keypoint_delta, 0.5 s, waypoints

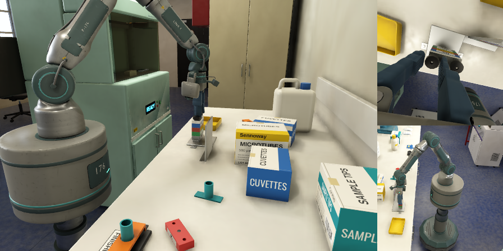R 38 279 1061, 1 100 0, -28 0 -96, 35. Camera 399, 0 30 95, 100 1 0

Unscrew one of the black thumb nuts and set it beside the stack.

R487500515539500454461500545
